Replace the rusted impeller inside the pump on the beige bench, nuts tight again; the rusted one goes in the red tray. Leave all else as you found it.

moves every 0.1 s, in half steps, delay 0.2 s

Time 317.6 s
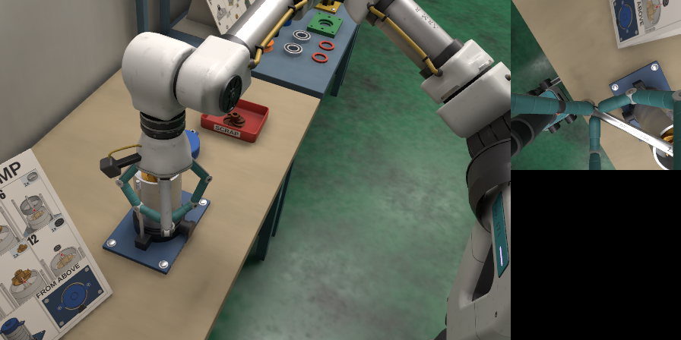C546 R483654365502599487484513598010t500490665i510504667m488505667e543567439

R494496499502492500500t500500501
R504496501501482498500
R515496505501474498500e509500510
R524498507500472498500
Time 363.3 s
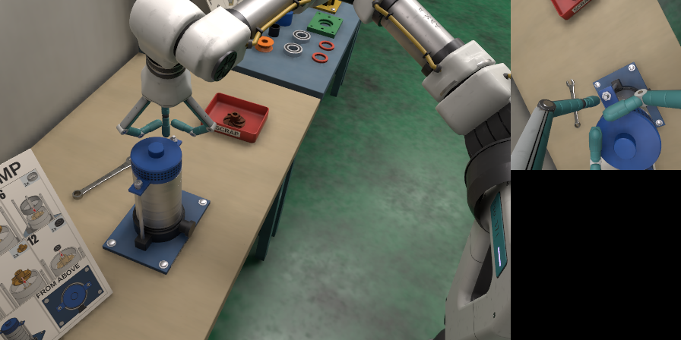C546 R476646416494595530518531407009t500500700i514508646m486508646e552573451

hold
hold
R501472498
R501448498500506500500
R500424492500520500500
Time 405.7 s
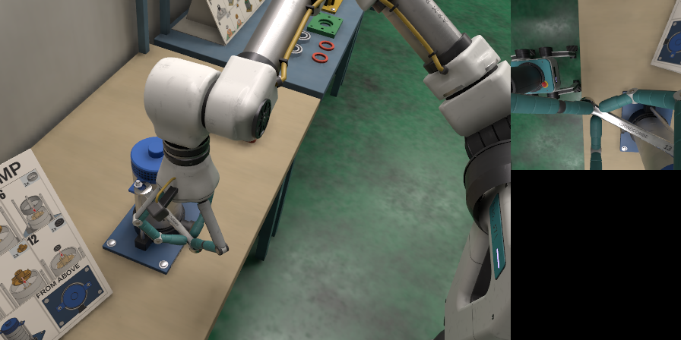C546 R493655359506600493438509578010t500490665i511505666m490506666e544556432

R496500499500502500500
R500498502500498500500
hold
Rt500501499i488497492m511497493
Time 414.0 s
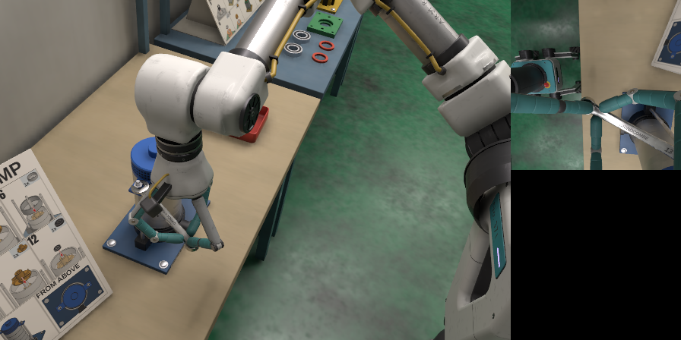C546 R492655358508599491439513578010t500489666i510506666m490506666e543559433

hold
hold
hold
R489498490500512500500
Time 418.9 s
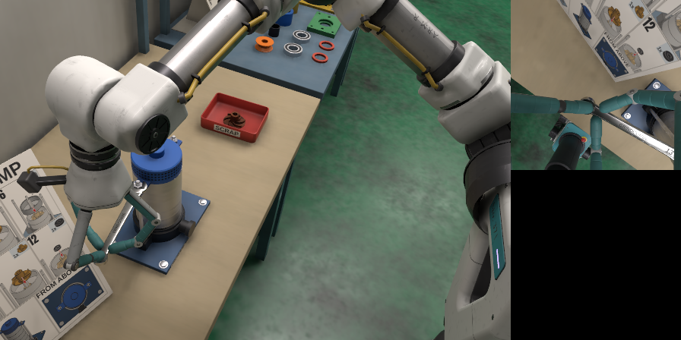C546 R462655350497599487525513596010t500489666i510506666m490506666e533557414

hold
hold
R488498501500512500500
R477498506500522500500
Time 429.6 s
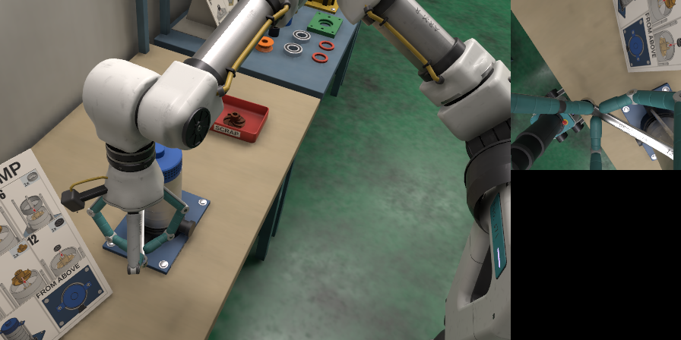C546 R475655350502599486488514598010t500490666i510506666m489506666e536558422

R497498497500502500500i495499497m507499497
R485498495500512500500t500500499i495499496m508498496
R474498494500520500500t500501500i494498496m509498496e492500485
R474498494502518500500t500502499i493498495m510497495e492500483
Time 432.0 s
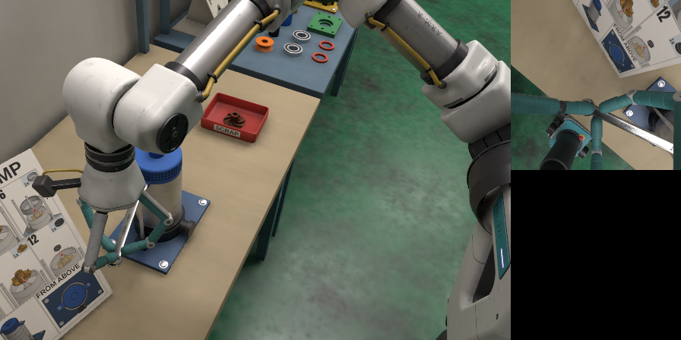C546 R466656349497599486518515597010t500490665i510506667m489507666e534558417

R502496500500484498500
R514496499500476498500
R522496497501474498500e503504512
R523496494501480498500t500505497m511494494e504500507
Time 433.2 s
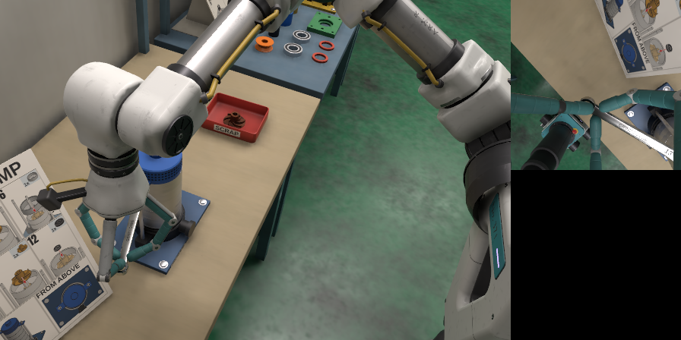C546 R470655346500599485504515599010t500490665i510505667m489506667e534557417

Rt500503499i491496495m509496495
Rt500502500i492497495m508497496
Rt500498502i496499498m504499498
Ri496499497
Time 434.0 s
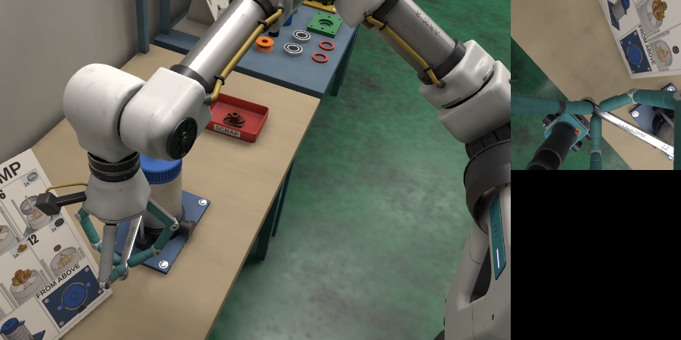C546 R470653343500599485505515599010t500490665i511505667m489506667e534556415

R508412506502492500500e519472502
R516418523504476501500e522478515
R529440546504456501500e523492538
R541468570506434501500e526508560
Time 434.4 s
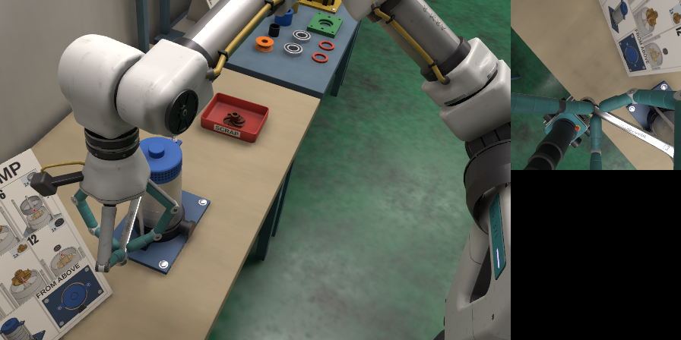C546 R471643344500599486502514599010t500490665i511505667m489506667e536553415

R552486588508418500500e532516575
R558494597509410502500e536522582
R561496601509406504500e543522584
R559496601507404504500e547526585
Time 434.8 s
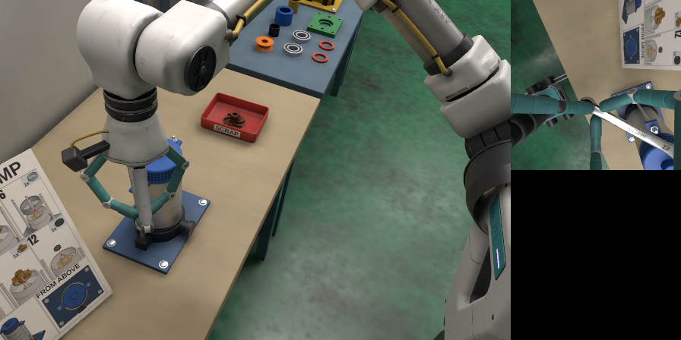C546 R479637358504599491459510591011t500489665i511505667m489506667e543553427

R557498602507404504500e548530583
R549498603507404504500e552534582
R540498601505404503500e553536578
R528498602503404503500e550542572
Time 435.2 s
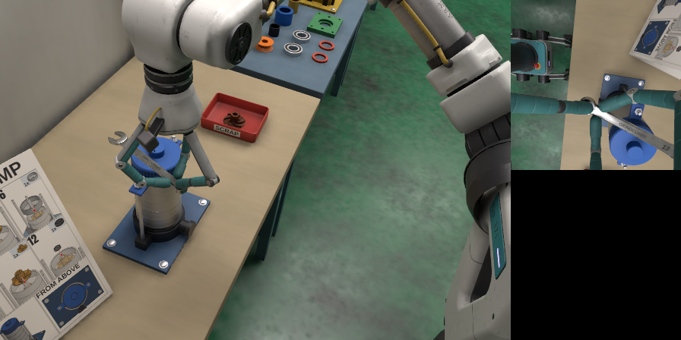C546 R487637374504600496422506562011t500489665i511505667m489506667e549556438

R518498601502404501500e546544565
R509498601502402501500e542544558
R503496600502402500500e538540549
R499498601502402500500e540540546
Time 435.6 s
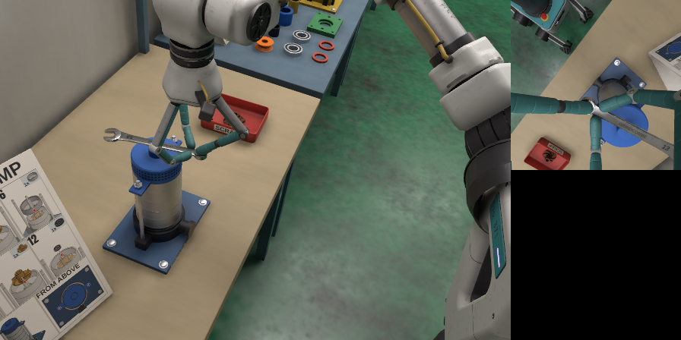C546 R491637392503600499401503512011t500489665i511505667m489506667e558562451

R499498601502404500500e539538542
R492498598502404500500
R487498593502404500500
R475500584502402500500
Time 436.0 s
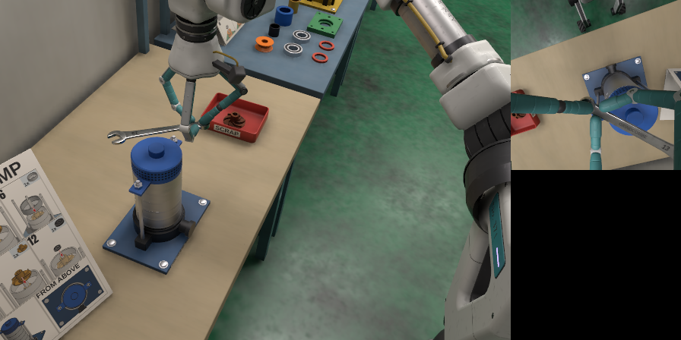C546 R491637409503600501409503458011t500489665i511505667m489506667e564569458

R462500575500402500500e503528512
R445500564500402500500e485524499
R431502555500404500500e471520488
R419504548502404501500e452520479
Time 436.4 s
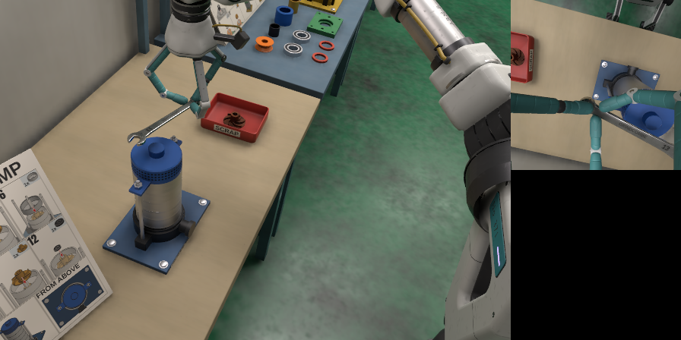C546 R486637423502600502445503416011t500489665i511505667m489506667e567574462

R411504542502404501500e446518472
R408504538500402502500e443520466
R406504539500402502500e437518459
R406504539500404502500
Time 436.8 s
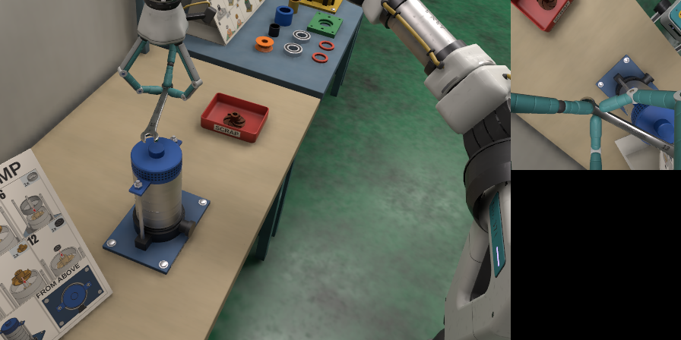C546 R471639433501600503504503400011t500489665i511505667m489506667e558578457

R408504538500404502500
R417508532500414502500
R436520525500430502500
R459536516503452503500
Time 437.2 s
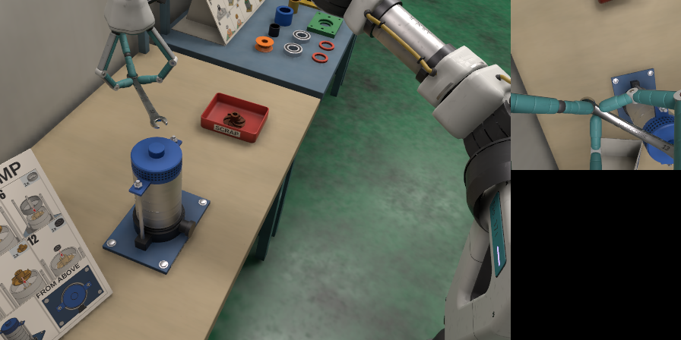C546 R457640439499600502549502413011t500489665i511505667m489506667e549580452

R481550507
R494556501e495530505
R501556498e500526508
R503544495e504520507
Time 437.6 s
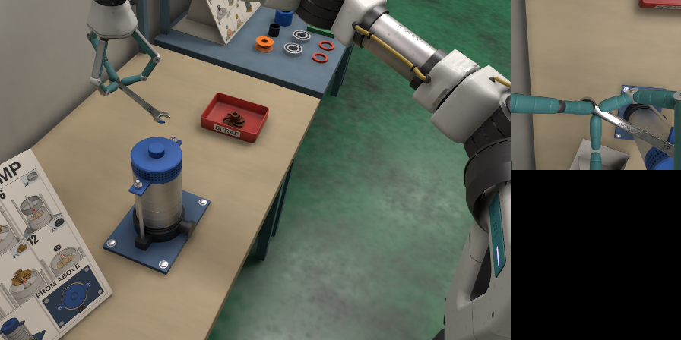C546 R450646441498600502570503429011t500489665i511505667m489506667e543584447

R503526495
R503510497
hold
hold
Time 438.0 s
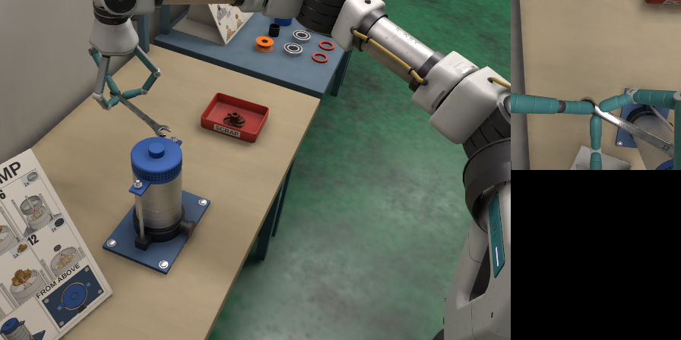C546 R449654441497600503571504429011t500489665i511505667m489506667e544587448

hold
R505498497502498501500
R507500494503498505500
R514500490
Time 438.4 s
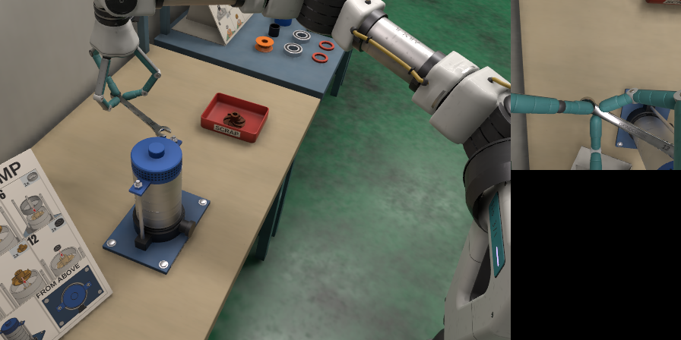C546 R450654441497600503571504430011t500489665i511505667m489506667e544587449

R519500485
R520498481502496501500
R518498481500494500500
R518498490500500500500
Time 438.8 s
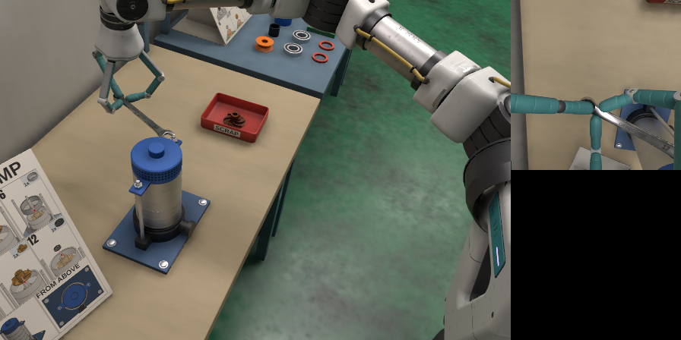C546 R451654440495600504571507430011t500489665i511505667m489506667e546588451

R520498497500508498500
R515500501
R507498496500502500500
R501498494500498500500i495498497m504500498
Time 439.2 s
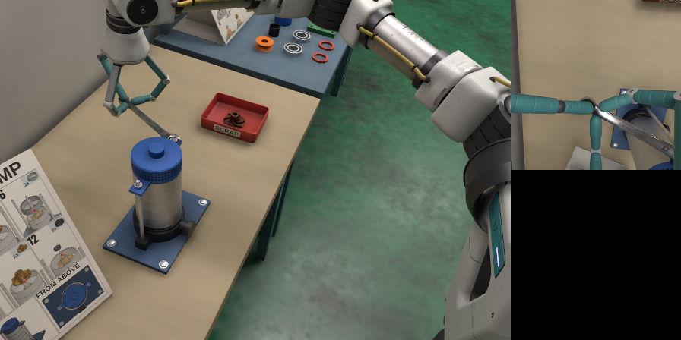C546 R454655439495600505571507430011t500489665i511505667m489506667e549588453

hold
hold
hold
hold
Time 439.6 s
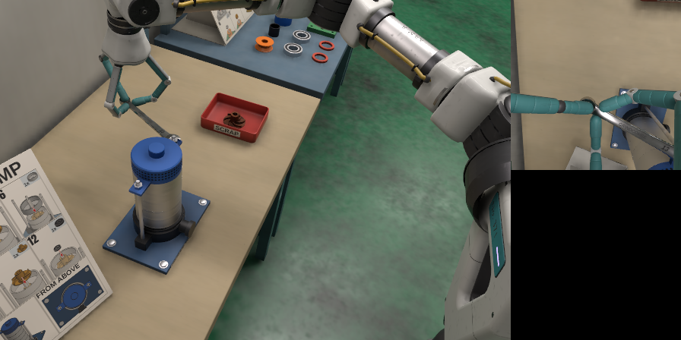C546 R454655439495600505571507430011t500489665i511505667m489506667e549588453

R514498509500514500500
R527498520500528500500
R538498530500538500500e530496524
R544498531500542500500
R546498528500544500500
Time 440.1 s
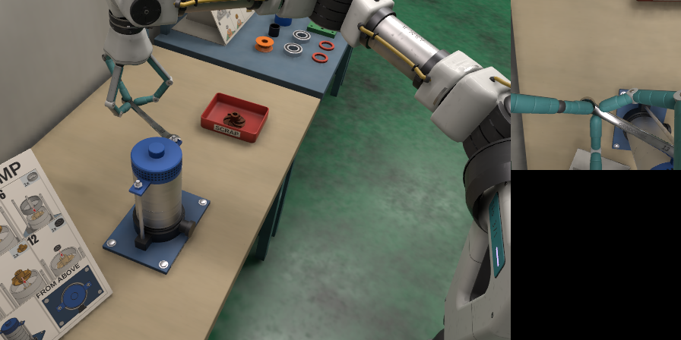C546 R456655440495600505566507425011t500489665i511505667m489506667e550588455

R547498526500544500500t500501499i494498496m506499496
R551496523500544500500t500502499i493497496m507499496
R552496519500544498500t500503499m508498496
R553496516500544498500t500503499i492496496m509498496
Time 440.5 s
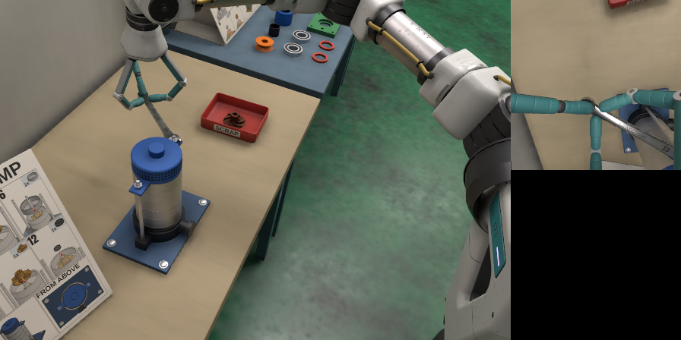C546 R463655445496600506546507412011t500489665i510505667m489506667e556587459

R550496513500542500500t500503498i491496495m509497495
R537496508500530500500t500504498i491496494m510497494
Ri490495494m511497494
Rt500500501i493497496m508498496
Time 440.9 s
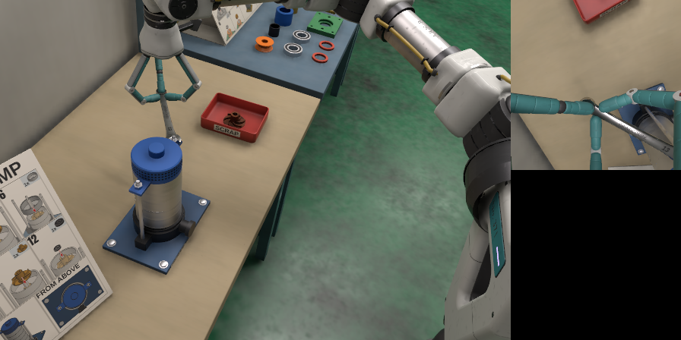C546 R471655449498600507523507403010t500490665i510505667m489506667e563587463

R503498497t500498502i497499498m505499498
hold
hold
R522496499500516500500i496498497
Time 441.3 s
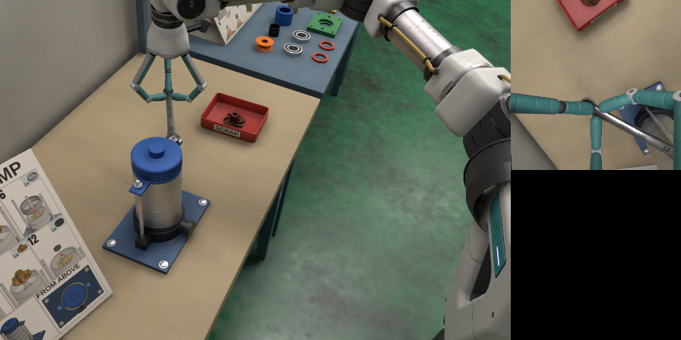C546 R473655449499600507516507401010t500490665i510506667m489506667e565588464

R542496502500534500500e530494515
R558496501500546500500
R563496497500550500500
R564496493500550500500
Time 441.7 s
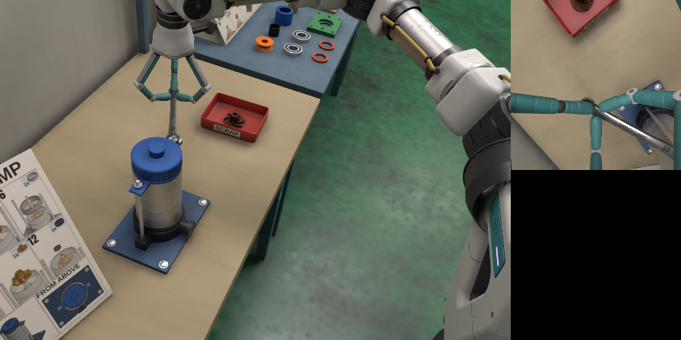C546 R477655450500600507505507400010t500490666i510506667m489506667e567587466

R565498489500552500500i495498497m505499497
R564496485500552500500t500501499i494498496m506499496
R559496482500548500500t500502499i493497496m507498496
R543496484500534500500
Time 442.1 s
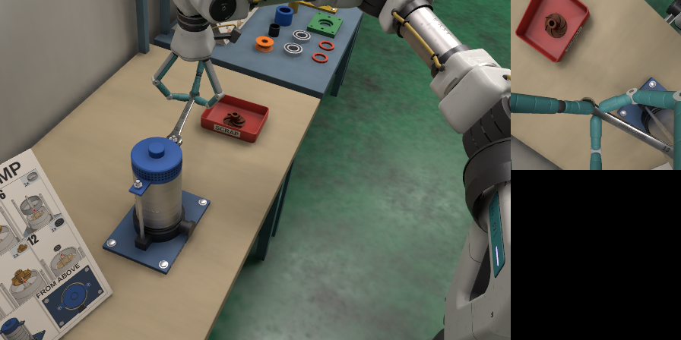C546 R487655449501600507476507403010t500489666i510505667m489506667e574587469

Rt500499501i496498498m505499498
hold
hold
R501496498498500500500i496498497
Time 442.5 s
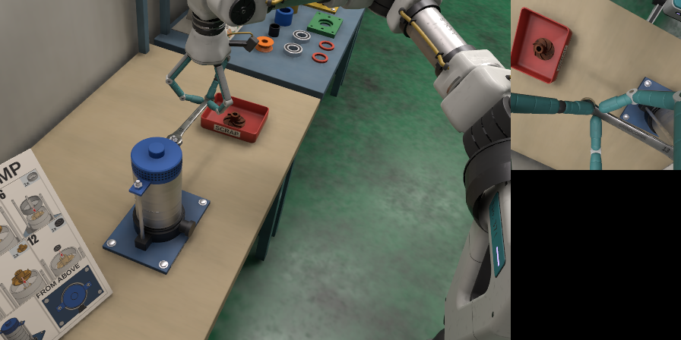C546 R494655447503600507458508409010t500490665i510506667m489507667e579587471

R501496498
R511496493500508500500
R529496483500524500500
R543496473500538500500
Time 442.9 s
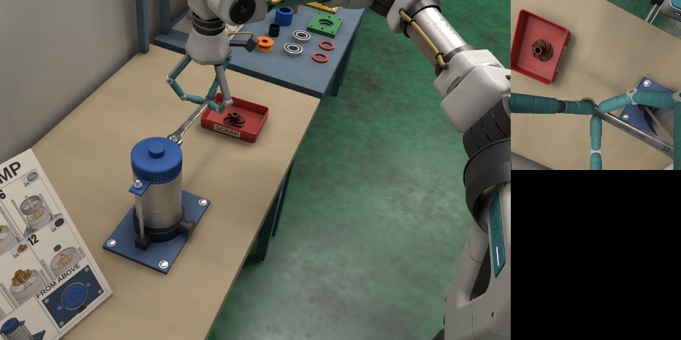C546 R494655447503600506458507410011t500489665i510506667m489507667e579587471

R552496467500546500500m505499497
R552496461500550500500t500501500i495498497m506499497
R550498457500552500500i494497496m507498496e527494508
R547498454500552500500t500502499m508498496e522492505
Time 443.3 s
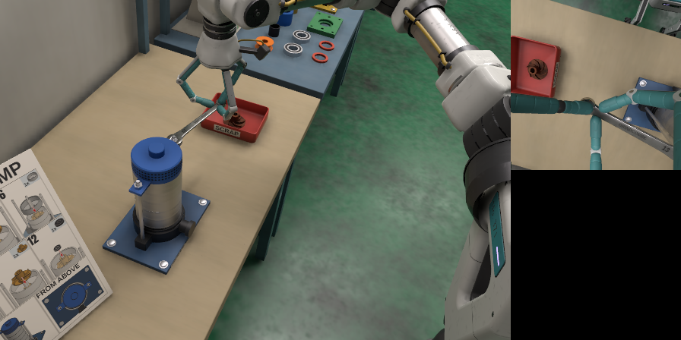C546 R500655444504600506440507421011t500489665i510506667m489507667e582588472

R544496451500552500500m508498495e517490504
R535496457498542500500t500499500i496498497m505499497
R524498470498526500500t500499501
hold
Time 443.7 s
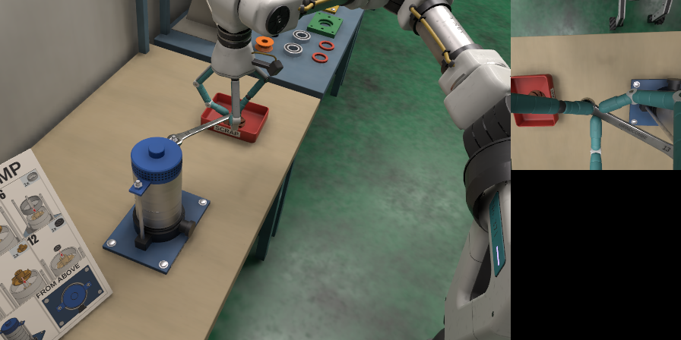C546 R508655437506600505419507442010t500490665i510506667m489507667e586586473

R506496490500504500500
R503496495
hold
R503496493500502500500t500501500i495497496m507498496
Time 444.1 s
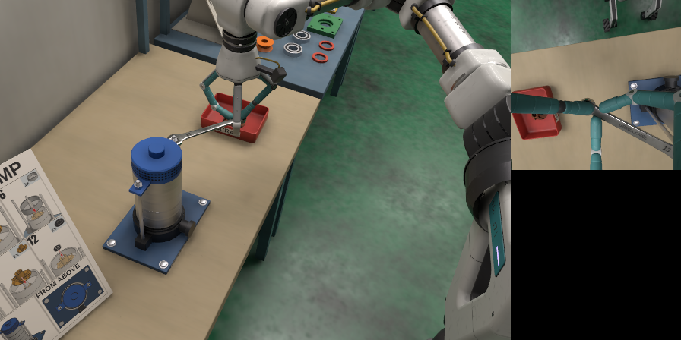C546 R510655434506600504414507449011t500490665i510506667m489507667e587586473

R511498479500516500500m508497496
R519496460500532502500t500502499i494496495m509497495
R524496447500542502500i493496495m510496495
R525496441500548502500t500503499i492495495m510496494
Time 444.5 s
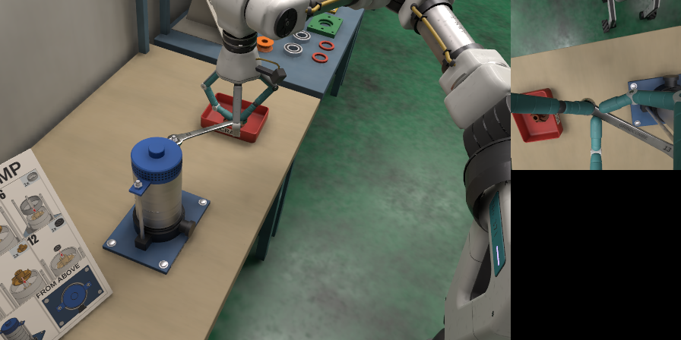C546 R511655433507600503412508453010t500490665i510506667m489507667e587586473

R522498435500550500500
R517498434500552500500t500499501i496498497m506498497
R512496431500552500500t500498501m505499497
R509496434500548500500t500499501m506498497e479486491
